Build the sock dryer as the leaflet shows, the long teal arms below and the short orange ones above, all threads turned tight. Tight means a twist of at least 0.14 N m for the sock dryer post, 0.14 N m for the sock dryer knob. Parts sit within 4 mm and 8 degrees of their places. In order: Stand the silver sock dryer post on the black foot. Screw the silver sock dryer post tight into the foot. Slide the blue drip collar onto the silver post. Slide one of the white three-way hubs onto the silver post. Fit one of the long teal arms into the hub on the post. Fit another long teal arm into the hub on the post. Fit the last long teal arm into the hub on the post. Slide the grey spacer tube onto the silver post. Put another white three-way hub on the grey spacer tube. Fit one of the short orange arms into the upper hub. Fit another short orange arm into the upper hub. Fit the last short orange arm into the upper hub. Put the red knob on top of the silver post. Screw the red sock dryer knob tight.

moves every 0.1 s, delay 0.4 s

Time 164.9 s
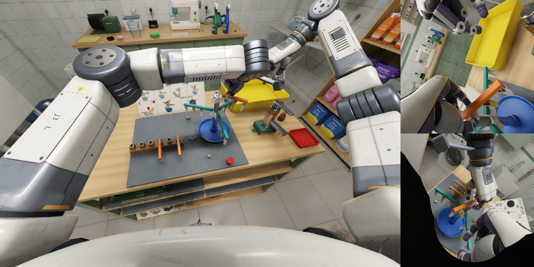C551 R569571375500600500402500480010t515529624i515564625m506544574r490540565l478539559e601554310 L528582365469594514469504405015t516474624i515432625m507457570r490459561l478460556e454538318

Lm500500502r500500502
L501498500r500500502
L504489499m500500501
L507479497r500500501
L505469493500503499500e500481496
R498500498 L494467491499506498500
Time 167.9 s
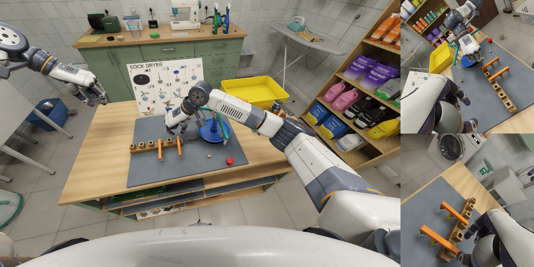C551 R474619345498599514402500480014t515526625i515567625m507544575r490540566l478539560e572587314 L405579350501600500402501480015t515474624i515433625m506457574r490459566l479461560e368553272

hold
R500500500
L502500500
L502500500
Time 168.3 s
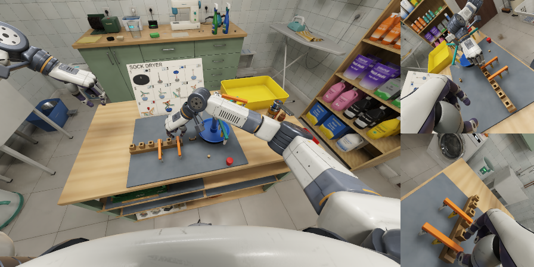C551 R474622345497599514402500480014t515526625i515567625m507544575r490540566l478539560e571588314 L405579350500600500402500480014t515474624i515433625m506457574r490459566l479461560e367553272

hold
hold
R500509500
R500518500
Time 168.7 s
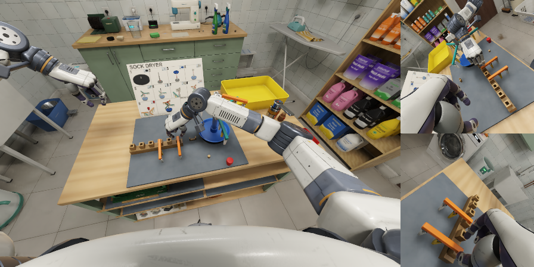C551 R474622345497599514402500480014t515526625i515567625m507544575r490540566l478539560e571588314 L405579350500600500402500480014t515474624i515433625m506457574r490459566l479461560e367553272

R500522500e501506497
R500519500
R500511500
hold
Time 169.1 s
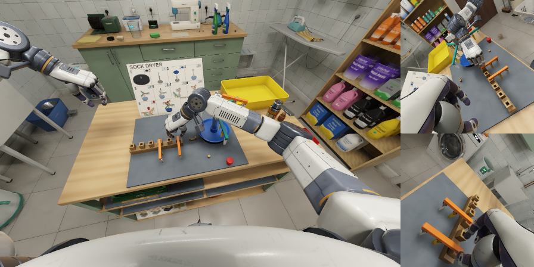C551 R474624345497599514402500480014t515526625i515567625m507544575r490540566l478539560e571589313 L405579350500600500402500480014t515474624i515433625m506457574r490459566l479461560e367553272

R500500500
hold
hold
Rt500507500i500495500
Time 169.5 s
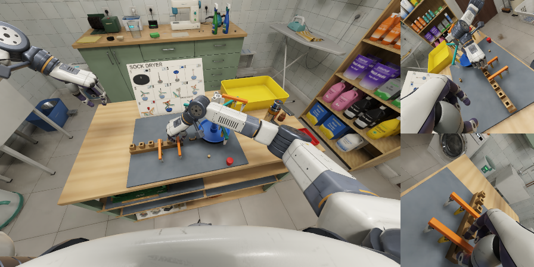C551 R474631345497599514402500480014t515526625i515567625m507544575r490540566l478539560e572591312 L405579350500600500402500480014t515474624i515433625m506457574r490459566l479461560e367553272

hold
Ri500494500
Rt500505500i500494500
Rt500505500i501494500
Rt500505500i501494500
Rt501506498i501494498m500500499
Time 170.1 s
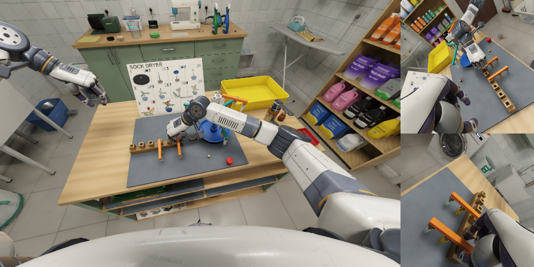C551 R474631345497599514402500480006t515532625i515563626m507544575r490540566l478539560e572591312 L405579350500600500402500480014t515474624i515433625m506457574r490459566l479461560e367553272

Rt502518493i503482493m500500497r500500498l501500498
Rt503529487i505472486r500500497l501500497
Rt504531485i506469484m500500497
R500495500t504531485i506468483m500500497r500500497l501500497
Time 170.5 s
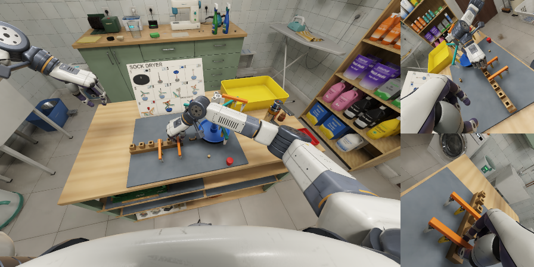C551 R474631345497599514402500480001t515535625i516559626m506544575r490540566l478539560e572591312 L405579350500600500402500480014t515474624i515433625m506457574r490459566l479461560e367553272

R500487499m500500497r500500497
R500474499m500500497l500500498
R500463499m500500497r500500497l500500498
R502455503500505500500
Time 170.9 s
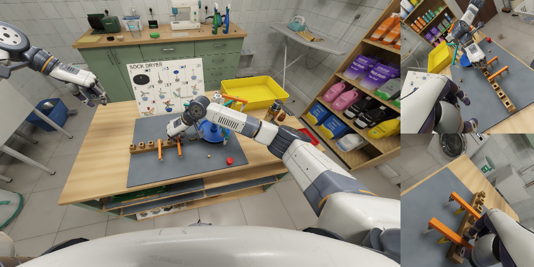C551 R474631345497599514402500480000t515537624i516558626m507544571r490540563l479539557e572591312 L405579350500600500402500480014t515474624i515433625m506457574r490459566l479461560e367553272

R504453508500515500500m500500497r500501497l500501498
R507459514500524499500
R509468518499531500500t506530485m500500497l500501498
R510477519499533500500r499501498
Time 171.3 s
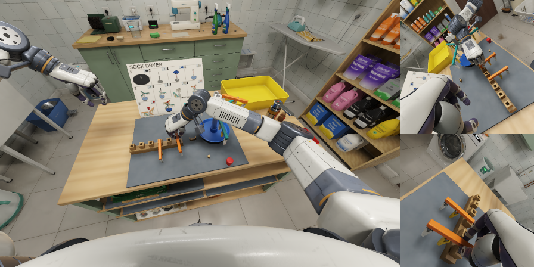C551 R474619345497599515402500481000t514537624i517558626m507544567r490540560l479539554e572585315 L405579350500600500402500480014t515474624i515433625m506457574r490459566l479461560e367553272

R510479520500534500500
R509479521500534500500t506530486i506468483m500501499r500501499l500501499
R509479521500535500500
R510479521500535500500r500502499
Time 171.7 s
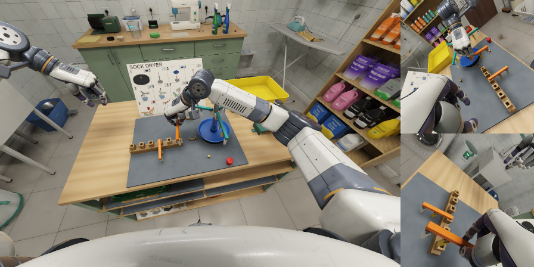C551 R477604351503599514401500517000t514538624i517558626m507544564r490541558l479540552e574578317 L405579350500600500402500480014t515474624i515433625m506457574r490459566l479461560e367553272

R510479520500534500500e490483506
R510479520500534501500e485480507
R510479521500535501500
R509479521500535500500
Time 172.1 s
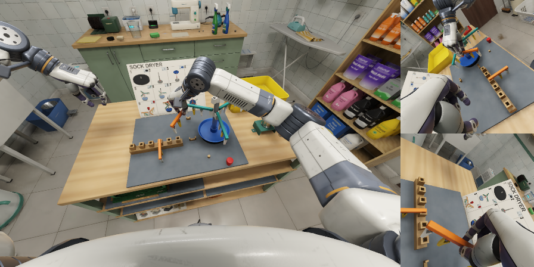C551 R482595359509599511421500561000t514537624i516558626m507545563r490542556l478541551e572572319 L405579350500600500402500480014t515474624i515433625m506457574r490459566l479461560e367553272

R510479521500535500500
R510479520500534500500e480468505 L500500500
R510480520500534500500e483456504
R511479521500534500500e479451502
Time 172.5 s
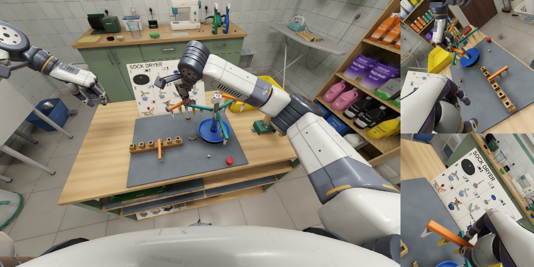C551 R486586367511599505459500591000t514537624i516557626m507545563r490543556l478541551e565565322 L405579350500600500402500480014t515474624i515433625m506457574r490459566l479461560e367553272

R511479521500534500500e474457499
R511480519500534500500e472464496
R513481517501535500500e470466494
R516483513501534500500t507530485e473468492
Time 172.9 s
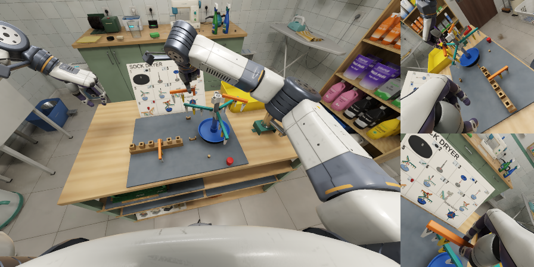C551 R490578375512599499507500600000t514537624i516557626m507545563r490543556l478541551e557549323 L405579350500600500402500480014t515474624i515433625m506457574r490459566l479461560e367553272

R522486507501534500500e479472492
R528490499501534500500e490482494
R533494492501534500500e501487497
R536499488500534500500e508481495
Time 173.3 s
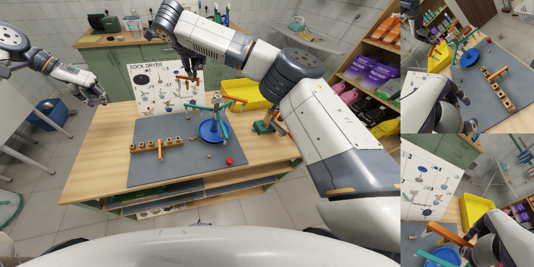C551 R495570383510599494553500585000t514537624i516557626m507545563r490543556l478541551e546535321 L405579350500600500402500480014t515474624i515433625m506457574r490459566l479461560e367553272

R538503486500532500500e513474494
R531510487500525500500e513479495
R517520492500514500500e509494499
R506521497499505500500e504504502
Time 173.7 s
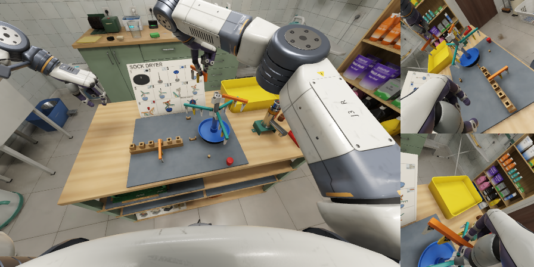C551 R507567382506599491587500550000t516537624i516558626m507545563r490543556l478541551e545528319 L405579350500600500402500480014t515474624i515433625m506457574r490459566l479461560e367553272

R501513499
R500504500
R500500500500500500500
hold
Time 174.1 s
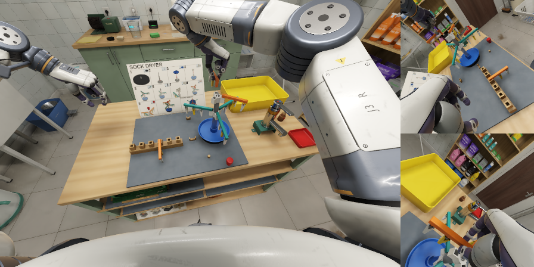C551 R517572378503600491598500522000t516537624i516558626m507545563r490543556l478541551e549523318 L405579350500600500402500480014t515474624i515433625m506457574r490459566l479461560e367553273

hold
R499502499501499498500
R498504499502499496500
R498504499503499495500
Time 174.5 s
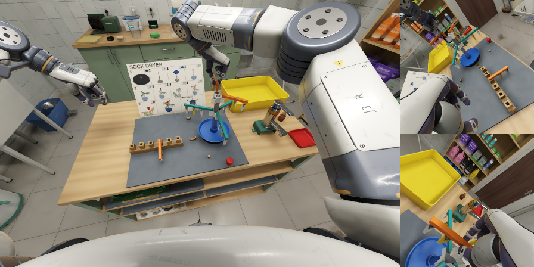C551 R517574377503599490598500522000t516537624i516558626m507545563r490543556l478541551e549524318 L405579350500600500402500480014t515474624i515433625m506457574r490459566l479461560e367553272

R498505499502499496500
R499505499
R500506499t505530486
R500506500
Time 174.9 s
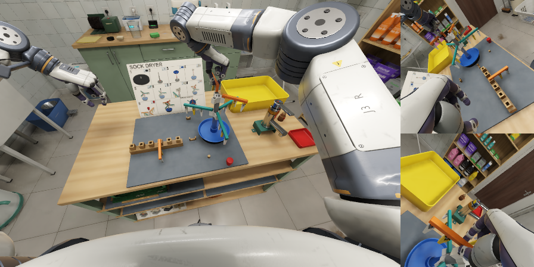C551 R517575377506599492597496523000t516537624i516558626m507545563r490543556l478541551e549524318 L405579350500600500402500480014t515474624i515433625m506457574r490459566l479461560e367553272

R500507500
R500507500
R500506500
R500505500
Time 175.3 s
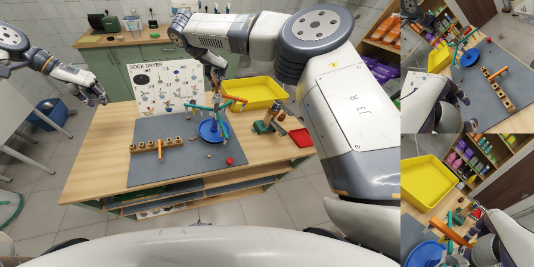C551 R517577377509599493597493523000t516537624i516558626m507545563r490543556l478541551e548525318 L405579350500600500402500480014t515474624i515433625m506457574r490459566l479461560e367553272

R500506500
R500506500
R500506500
hold
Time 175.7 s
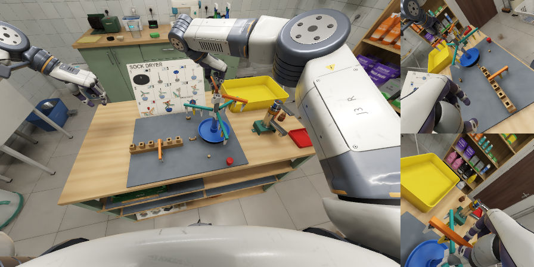C551 R517580377509599493597493523000t516537624i516557626m507545563r490543556l478541551e549526319 L405579350500600500402500480014t515474624i515433625m506457574r490459566l479461560e367553272

hold
Rt504530486
hold
hold
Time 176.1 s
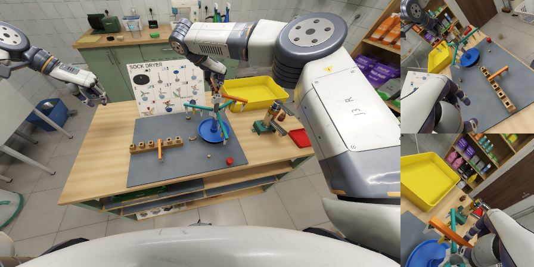C551 R517582377509599493597493523000t516537624i516557626m507545563r490543556l478541551e549527319 L405579350500600500402500480014t515474624i515433625m506457574r490459566l479461560e367553272

Rt502516494i503483493
Rt501500500i500499500
Rt500498500i500502500
Rt500496500i499504500
Rt500490500i499509499m500500502r500499502l500499501
Rt499490500i499510499m500501504r500496503l501497503
Rt500494500i500506500m500500505r500499505l501498505
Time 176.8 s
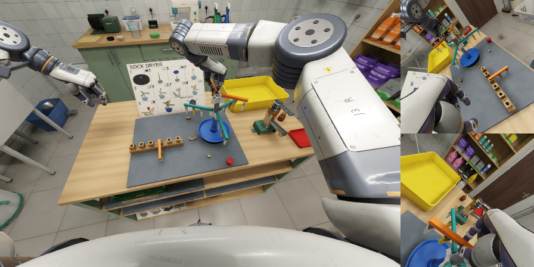C551 R517582377509599493597493523001t516536624i516559626m507545563r490543556l478541551e549527319 L405579350500600500402500480014t515474624i515433625m506457574r490459566l479461560e367553272

Ri500501500m500498508r500499504
Rt500501500m500497505r500501505
Rm499499504r500499505l500500502
Rm499500502
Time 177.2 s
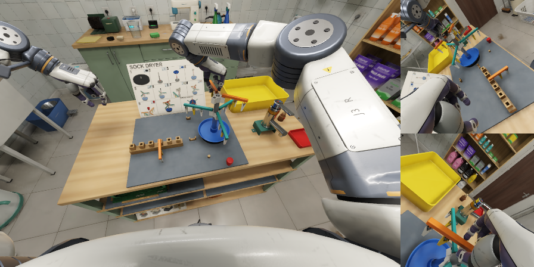C551 R517582377509599493597493523015t515526624i515568625m507545566r490541558l479539553e549527319 L405579350500600500402500480014t515474624i515433625m506457574r490459566l479461560e367553272

Rr500500502l500500502
R499495502m500501502r500500501
R498486506l500500502
R495475511500497500500
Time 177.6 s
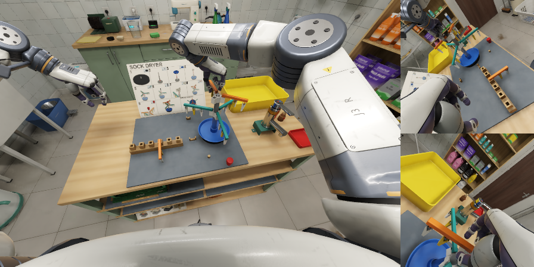C551 R517582377509599493597493523014t515526624i515568625m506543572r490540564l479539557e549527319 L405579350500600500402500480014t515474624i515433625m506457574r490459566l479461560e367553272

R490468515499492499500e481497496
R484477510498484499500e489502499
R479498497497475499500e508505503
R476513487496467499500e520502504
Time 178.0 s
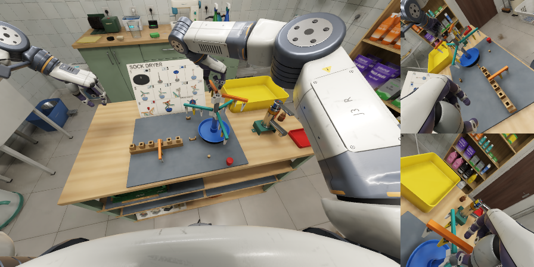C551 R516578378509599493597493524014t515527624i515568625m506544574r490540566l478539559e546526318 L405579350500600500402500480014t515474624i515433625m506457574r490459566l479461560e367553272

R476518483496465498500e522503503
R475518482496465497500
R474519482496465497500
R474518482496465497500
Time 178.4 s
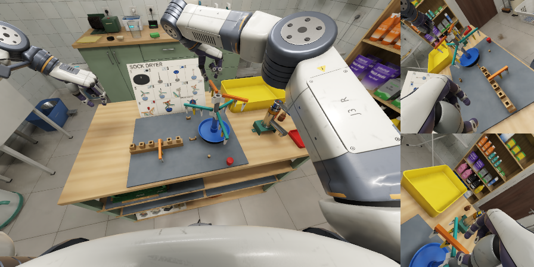C551 R509572380512599492587493549014t515527624i515568625m506544574r490540566l478539559e547527319 L405579350500600500402500480014t515474624i515433625m506457574r490459566l479461560e368553272

R474519482496466496500
R475519482497465495500e506502501
R475519482498465496500e507502501
R475518481499465496500e508502501
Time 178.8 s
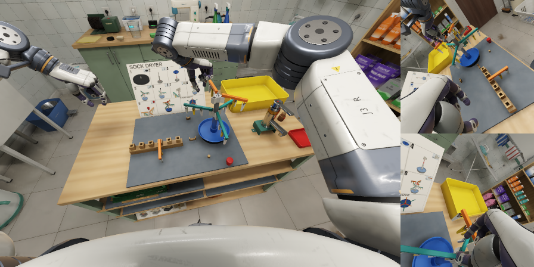C551 R499580373520598495552494585014t515527624i515568625m506544574r490540566l478539559e553528320 L405579350500600500402500480014t515474624i515433625m506457574r490459566l479461560e367553272

R475518481499466495500e506504501
R476518481500466495500e505505501
R476519481500466496500e506505501
R476518481501466496500
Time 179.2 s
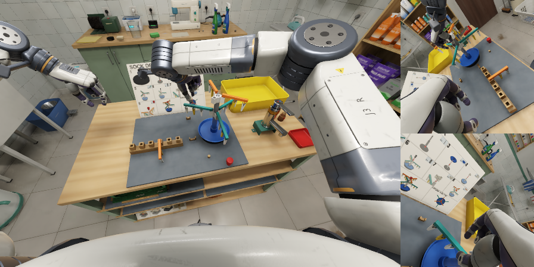C551 R489587366527596503504496600014t515527624i515568625m506544574r490540566l478539559e555529320 L405579350500600500402500480014t515474624i515433625m506457574r490459566l479461560e367553272

R476518481502465496500
R477519481502465496500
R477519481503465496500
R477518481504465497500e502508502
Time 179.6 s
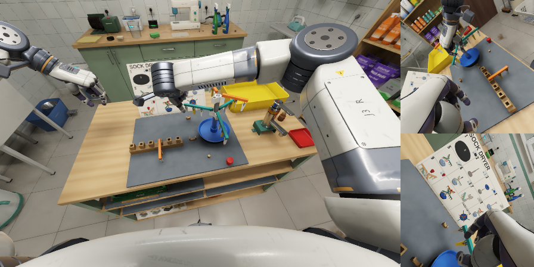C551 R479595359530594517457497590014t515527624i515568625m506544574r490540566l478539559e557531320 L405579350500600500402500480014t515474624i515433625m506457574r490459566l479461560e367553272

R478518481504466497500e500505501
R478519482504465498500e499506501
R478519482504465498500
R479519483504466499500
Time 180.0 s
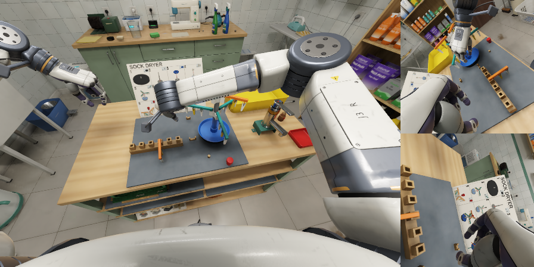C551 R468602351523591534418499558014t515527624i515568625m506544574r490540566l478539559e558535321 L405579350500600500402500480014t515474624i515433625m506457574r490459566l479461560e367553272

R479521483504467500500
R483525487503474500500
R491529493502485500500
R497525498
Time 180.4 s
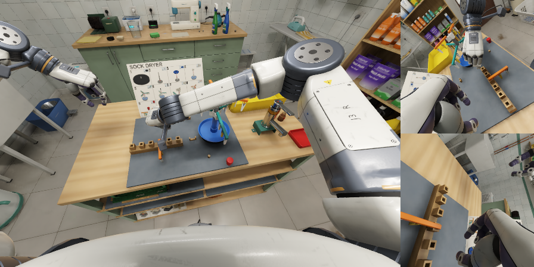C551 R459610344506588547401500512014t515527624i515568625m506544574r490540566l478539559e557537322 L405579350500600500402500480014t515474624i515433625m506457574r490459566l479461560e367553272

R499513500
hold
hold
hold
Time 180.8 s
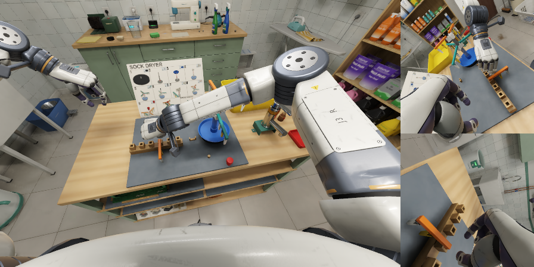C551 R452620340491586550402501481014t515527624i515568625m506544574r490540566l478539559e555543323 L405579350500600500402500480014t515474624i515433625m506457574r490459566l479461560e367553272

R501509500
R501517500
R501522500
R500519500
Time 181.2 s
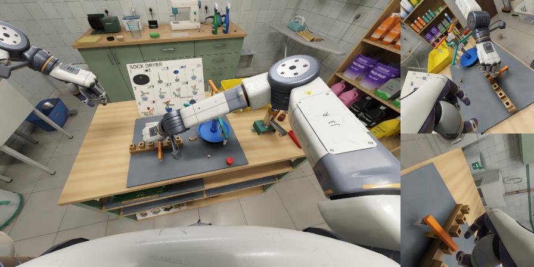C551 R452622340491586550402501481014t515527624i515568625m506544574r490540566l478539559e554544323 L405579350500600500402500480014t515474624i515433625m506457574r490459566l479461560e367553272

R500512500
hold
R500500500
hold
